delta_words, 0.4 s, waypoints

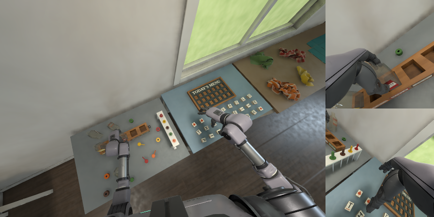R 285 698 197, 0 100 0, -60 0 80, 96, tips 15 -12 123, 26 105 124, 5 106 125, -16 106 122, -40 102 103. L -335 900 111, 0 100 0, 44 0 -90, 55, tips 17 -11 124, 24 -81 126, 5 -81 125, -12 -43 56, -28 -41 51. Base. Camera 1789, 0 93 36, 100 0 0

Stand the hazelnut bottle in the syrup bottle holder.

R right 0t500500500i500500500r500500500 L left 11 up 85 away 2 ccw 2 open 25t499512500i501487500m500486500r500503509l501503508 B500500500
